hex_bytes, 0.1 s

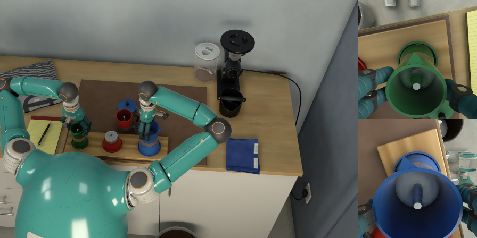R -62 1401 1067, 1 100 0, -28 0 -96, 75, tips 0 -46 145, 12 45 147, -12 46 146. L -360 1436 1081, 0 100 0, -96 0 28, 48, tips 0 33 145, 12 -33 146, -12 -32 146. Base. Camera 1551, 3 78 63, 100 -4 0

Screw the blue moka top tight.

8008008008097FDA1B86D800800800800800800800800800800800800800800800BBD800800800800800800800800800800800800
